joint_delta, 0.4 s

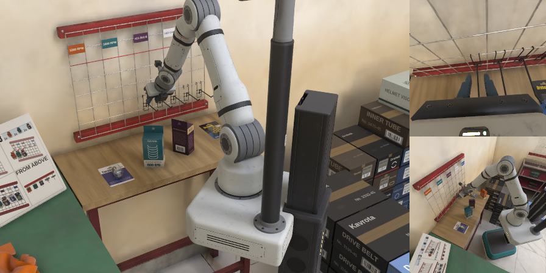R joints 38 32 112 -38 -7 -141, 574 -377 186, 57 -35 -75, -59 -81 -7, 28. Torso joints 579. Camera -337 1201 1018, 35 -80 -48, -92 -39 -1

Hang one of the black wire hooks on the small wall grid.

R499517489532496469500
